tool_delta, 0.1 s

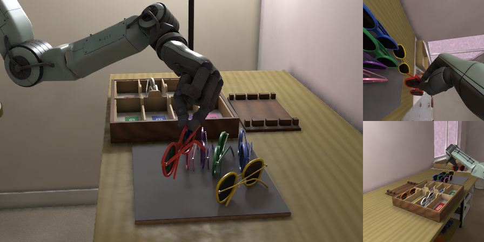R 14 323 871, -23 68 -69, 86 -20 -48, 0, tips 19 48 148, 22 65 150, 8 53 76, -14 50 68. Base. Camera 467, 0 35 94, 100 0 0

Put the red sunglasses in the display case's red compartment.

R496494485499500499501t501507498i501491497m500500500r500500500
